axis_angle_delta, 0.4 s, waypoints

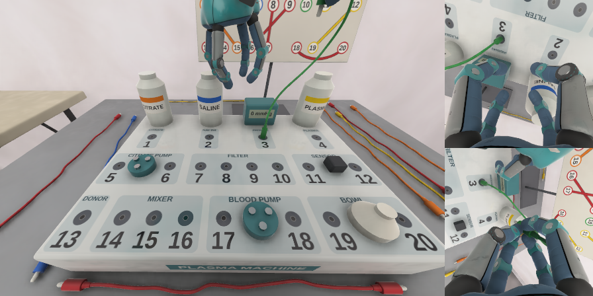R 400 -121 1082, 62 0 -79, 55 -71 43, 3, tips 0 -2 123, 13 0 123, 0 14 122, -6 0 127. L 456 -25 973, 4 -17 -98, -85 51 -12, 44, tips 0 28 123, 28 0 123, 0 -29 123, -28 0 123. Base. Head 0 41. Camera 161 0 1052, 75 0 -66, 0 -100 0

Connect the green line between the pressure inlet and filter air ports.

right position: -1.2 1.2 -11.4; rotation: -0.40 0.89 -0.22 0.2; gripper: 0.0; thumb: 0.0 1.5 -1.0; index: -2.0 0.5 -1.3; middle: -0.5 -1.9 -1.1; ring: 2.9 0.0 -1.9
left position: 1.2 2.4 1.9; rotation: 0.11 0.03 0.99 21.6; gripper: 4.4; thumb: 0.0 0.0 0.0; index: 0.0 0.0 0.0; middle: 0.0 0.0 0.0; ring: 0.0 0.0 0.0
base: 0.0 0.0 0.0
